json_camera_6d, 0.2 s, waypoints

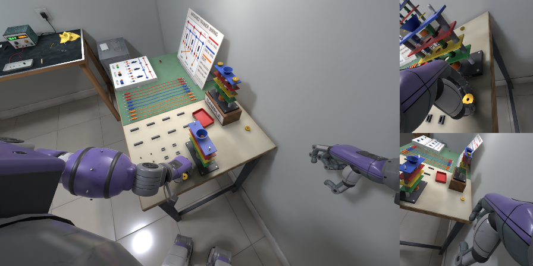R 320 108 417, -17 59 79, -16 -81 57, 30, tips 16 16 107, 16 78 108, 6 44 74, -10 40 66. L -61 169 600, 0 58 82, -60 66 -46, 18, tips 16 -31 124, 23 -64 125, 6 -63 125, -10 -40 64. Base. Camera 605, 0 -58 -82
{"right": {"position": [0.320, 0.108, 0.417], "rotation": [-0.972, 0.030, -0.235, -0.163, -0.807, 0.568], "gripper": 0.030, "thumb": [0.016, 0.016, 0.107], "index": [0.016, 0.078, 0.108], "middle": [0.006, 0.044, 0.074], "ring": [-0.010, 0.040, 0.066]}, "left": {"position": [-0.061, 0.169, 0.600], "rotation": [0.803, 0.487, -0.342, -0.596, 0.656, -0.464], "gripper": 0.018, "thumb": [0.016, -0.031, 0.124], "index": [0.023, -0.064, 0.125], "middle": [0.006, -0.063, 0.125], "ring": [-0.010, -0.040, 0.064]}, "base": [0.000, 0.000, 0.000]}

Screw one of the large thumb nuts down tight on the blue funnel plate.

{"right": {"position": [0.320, 0.108, 0.417], "rotation": [-0.972, 0.030, -0.235, -0.163, -0.807, 0.567], "gripper": 0.030, "thumb": [0.015, 0.016, 0.107], "index": [0.016, 0.078, 0.108], "middle": [0.006, 0.044, 0.074], "ring": [-0.010, 0.040, 0.066]}, "left": {"position": [-0.069, 0.142, 0.582], "rotation": [0.809, 0.481, -0.338, -0.588, 0.660, -0.467], "gripper": 0.002, "thumb": [0.016, -0.041, 0.121], "index": [0.023, -0.059, 0.124], "middle": [0.006, -0.058, 0.123], "ring": [-0.010, -0.040, 0.061]}, "base": [0.000, 0.000, 0.000]}
